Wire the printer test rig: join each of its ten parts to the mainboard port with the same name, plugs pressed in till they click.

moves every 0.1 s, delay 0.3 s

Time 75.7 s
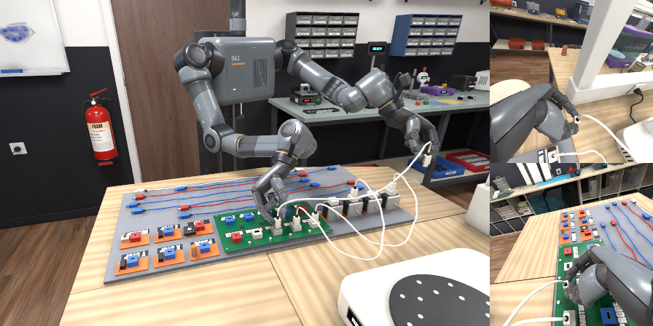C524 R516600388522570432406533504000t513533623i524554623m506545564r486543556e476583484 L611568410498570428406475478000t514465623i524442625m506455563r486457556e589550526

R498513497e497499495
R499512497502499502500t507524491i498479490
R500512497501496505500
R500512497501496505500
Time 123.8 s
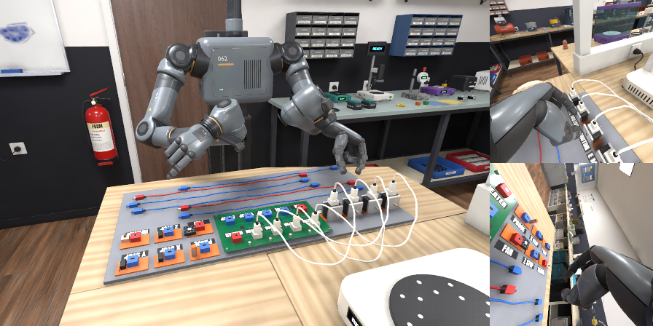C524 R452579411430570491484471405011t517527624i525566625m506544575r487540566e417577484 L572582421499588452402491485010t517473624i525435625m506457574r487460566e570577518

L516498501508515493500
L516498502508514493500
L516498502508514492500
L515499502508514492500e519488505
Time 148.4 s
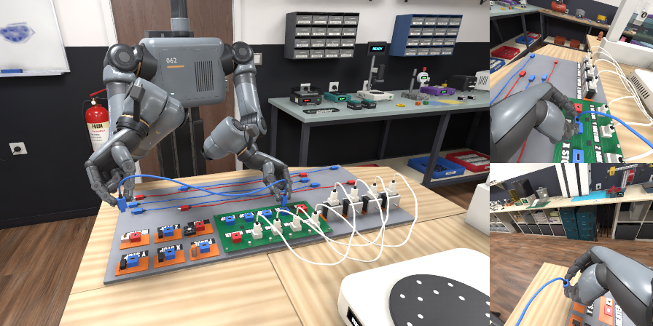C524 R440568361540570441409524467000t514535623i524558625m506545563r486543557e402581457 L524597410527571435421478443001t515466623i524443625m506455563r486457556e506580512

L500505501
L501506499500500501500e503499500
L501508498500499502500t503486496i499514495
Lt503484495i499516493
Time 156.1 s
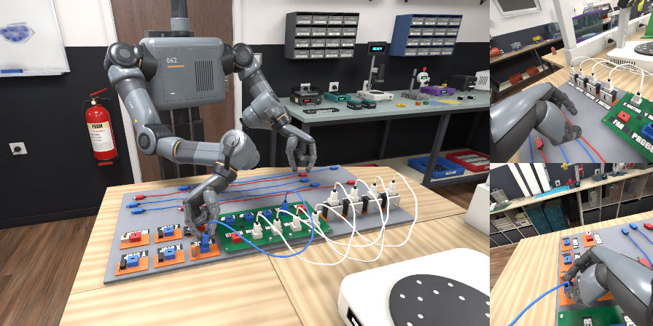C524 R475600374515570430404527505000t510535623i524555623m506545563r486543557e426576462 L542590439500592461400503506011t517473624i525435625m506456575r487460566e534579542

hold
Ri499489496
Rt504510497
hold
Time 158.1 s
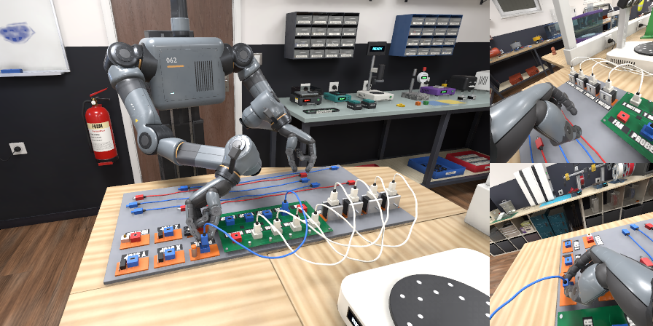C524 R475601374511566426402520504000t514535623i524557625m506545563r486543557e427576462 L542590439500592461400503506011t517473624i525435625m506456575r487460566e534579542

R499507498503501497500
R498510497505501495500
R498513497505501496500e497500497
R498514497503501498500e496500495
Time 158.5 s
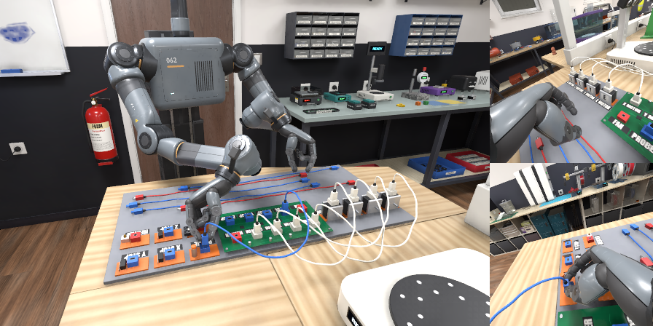C524 R475601374511566426402520504000t513536622i524557624m506545563r486543557e427576462 L542590439500592461400503506011t517473624i525435625m506456575r487460566e534579542

hold
Ri498477489
R500510498502500501500
hold
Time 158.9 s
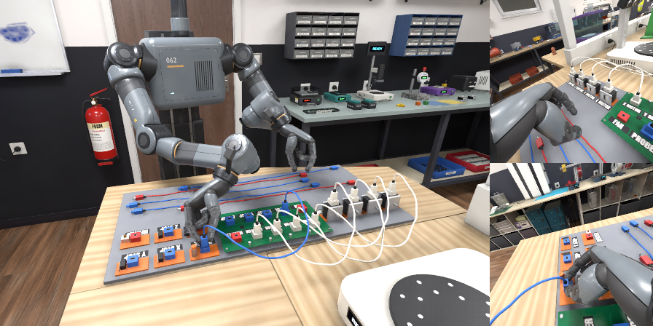C524 R475602374514568428404526506000t514536622i524557624m506545563r486543557e426576461 L542589440500592461400503506011t517473624i525435625m506456575r487460566e534579542

hold
R500504499 L506501503504503496500
R501500500t504518494i498482492 L510502508508506493500
R501499500t502506499i500494498 L512502510509507492500
Rt500499500i500501500 L511501512509507492500
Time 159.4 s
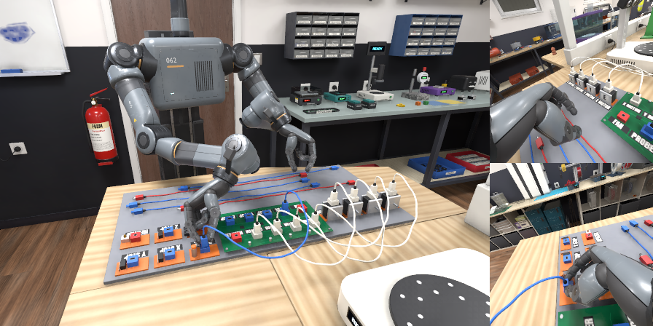C524 R475602374514568428404526506000t514536622i524557624m506545563r486543557e426576461 L542589440500592461400503506011t517473624i525435625m506456575r487460566e535579542

Rt501499500 L511501513509507492500
Rt500498500i500501500 L511502512509508492500
R500499501t500498500i500501500 L511502512509508492500
R499497505t501494500i500504500m500500502r500499502 L510502512509507491500e513487510
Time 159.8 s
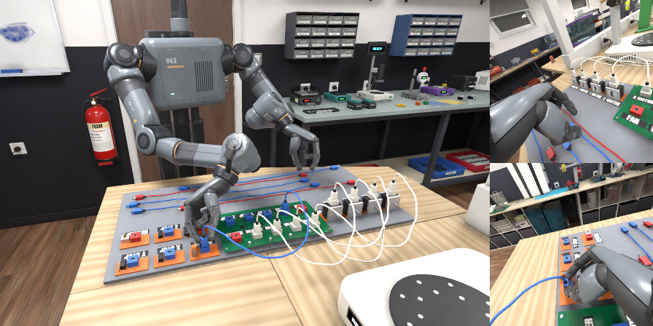C524 R475602374514569429404526507000t513535623i525558625m506545563r486543557e426576461 L546590443507595471402512515011t517473624i525435625m506456575r487460566e539576546

R496490513500499501500t502495500i500505499m500499506r500499505 L510501512508507491500
R494485521501497502500t503496501m500498507r500499505 L511501513508507492500
R493486521503492503500i500502500m500499507r500499506 L511502513509507492500
R493489517504486505500m500500505r500499505 L510502512509507492500
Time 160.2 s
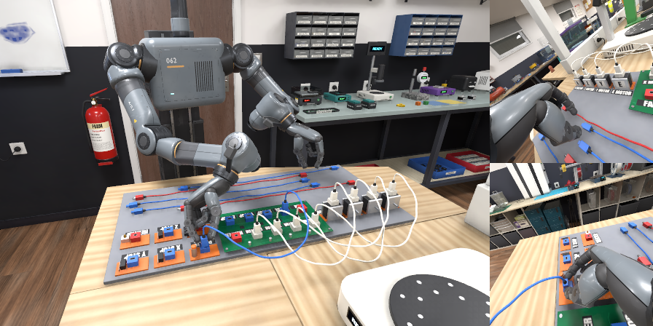C524 R475601375514569429404526506005t513532623i525562625m506545564r487542557e426576461 L552591450518597485407522530011t517473624i525435625m506456575r487460566e544571550

R493492515505484507500m500501504r500499504 L510502512509507492500
R494493516506484507500e480508502 L510502512509507492500
R494494517506484507500r500500501 L511502513509507492500
R494494516505485508500t501504500i500498500 L511502513509507491500
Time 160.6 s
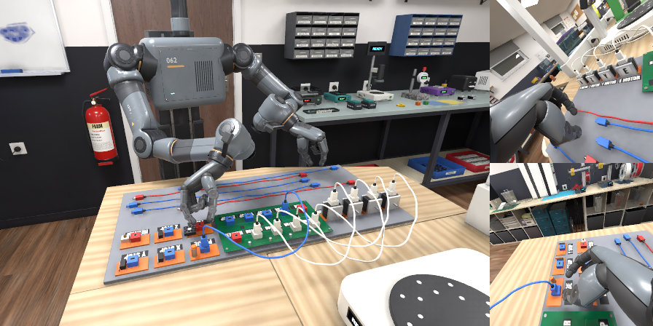C524 R473596383518572432402522498010t516528624i525566625m506543572r487541563e420581465 L557591455528596493414528542011t517473624i525435625m506456575r487460566e549566555

R494495516505485508500t501506500i500496500 L510502513509507491500
R494496516506485509500i499496500 L510502512508507492500
R494497516506485509500t500505500i500495500 L510502512508507492500e508484511
R494498517506486509500t500504500i500495500 L510503513509507492500
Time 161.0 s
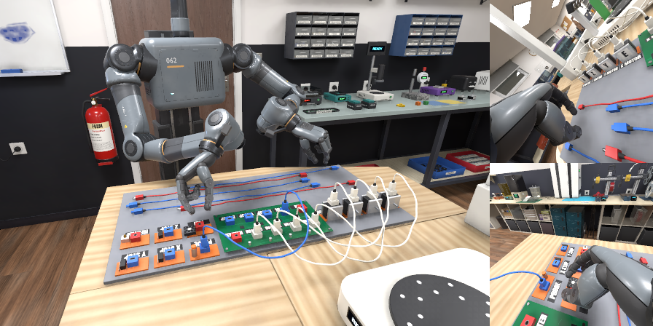C524 R471593390525579444404513475010t516528624i525565625m506544575r487540566e411584466 L562592461540592503423532555011t517473624i525435625m506456575r487460566e552560560

R495497517506486510500i500495500 L511503513509506492500
R495497517506486510500t500504499i500496499e496504509 L511503513509506492500
R495497516506486511500t501512496i499489496m500500498r500500498e503506518 L511504513509507492500
R496497516505487511500t499500500i500499500m500500501r500500501e505506520 L510506513509507492500
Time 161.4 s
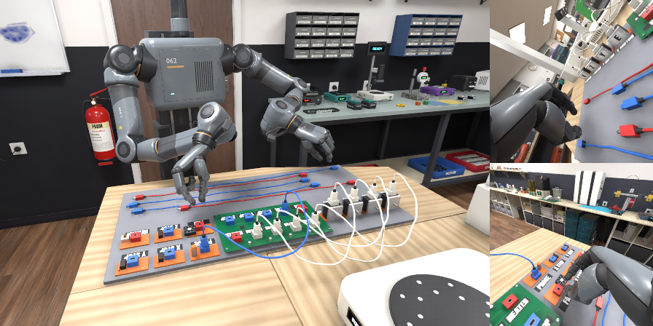C524 R468591399525588459412502452000t517535624i525559625m506544575r487540566e405586467 L567593467554584510435533569011t517473624i525435625m506456575r487460566e555554565

R497497517505487511500m500500501r500500501e506505519 L510508512507506493500
R496497517505488512500t500496501m500500501e507505519 L509510511505504495500
R496497517505488513500e508504518 L505511507503502497500
R497498517505488514500e508503518 L502510502
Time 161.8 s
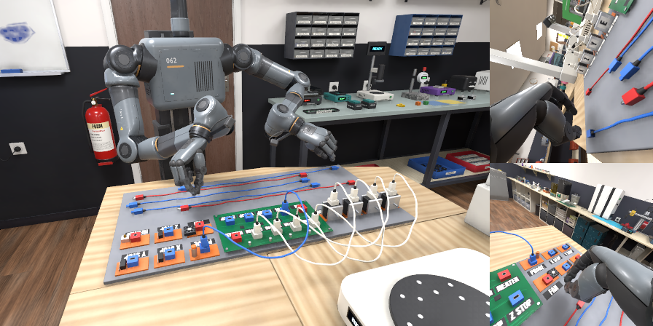C524 R465590407517594471425494434000t517541622i524553624m506544574r487540566e405588473 L572594473565574515447530579011t517473624i525435625m506456575r487460566e557548569

R497498517504489514500e508502518 L500507501
R497498517504489514500e507502517
R497498518504490514500e506501517
R497498518503490515500e506501516
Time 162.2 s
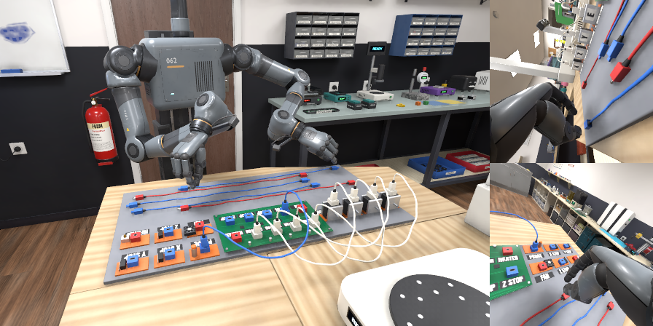C524 R463589415503598481441486421000t517537623i524555625m506544575r487540567e408590481 L575598476570570516452529583011t517473624i525435625m506456575r487460566e557546571

R497499518503490515500e504501516
R497500517503491515500e503501514
R497503518502492516500e501500513
R498505518502492516500e499501512
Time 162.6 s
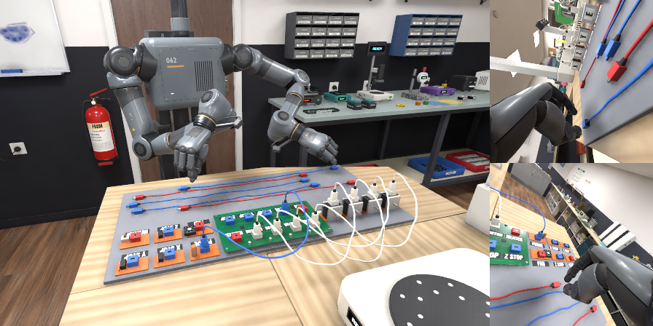C524 R461588422487598485456480413000t517537623i524555625m506544575r487540567e411590489 L575599476570570516452529583011t517473624i525435625m506456575r487460566e557547571

R498506517502492516500e497501511
R498508517501493517500e496501510
R498511516500493517500e494501509
R498514515500493517500e493501507
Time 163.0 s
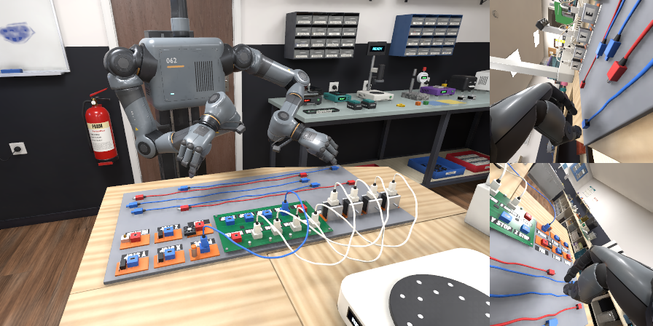C524 R460589430465593485474475407000t517537623i524555625m506544575r487540567e411591495 L575599476570570516452529583011t517473624i525435625m506456575r487460566e557547571

R498516514500494516500e493501505
R498517513500495514500e493501504
R498516511500497509500
R498514509
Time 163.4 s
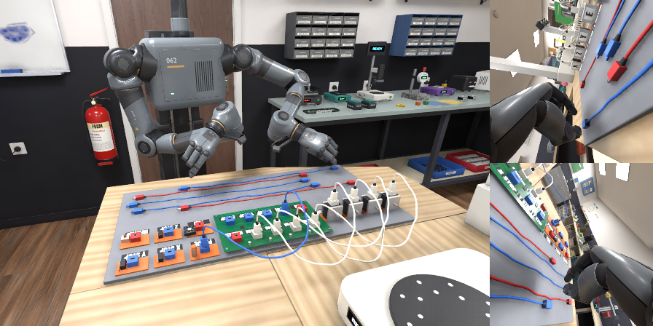C524 R458593438442579480494472404000t517537623i524555625m506544575r487540567e408591499 L575599476570570516452529583011t517473624i525435625m506456575r487460566e557547571

R498508505
hold
hold
hold
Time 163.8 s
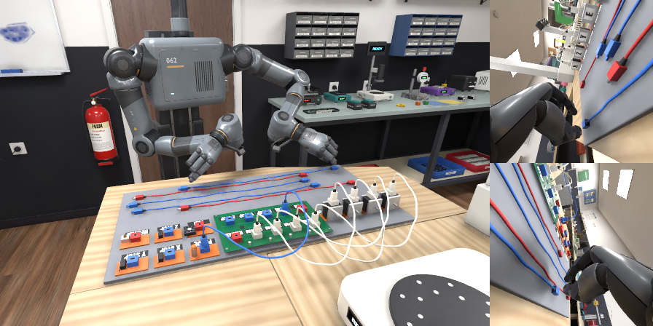C524 R457600443432570477503471404000t517537623i524555625m506544575r487540567e405592501 L575599476570570516452529583011t517473624i525435625m506456575r487460566e557547571

R500505500
R499511500501500499500e496501497 L500500500
R499513500e495501495
R499512500500500500500e496501496 L501500500
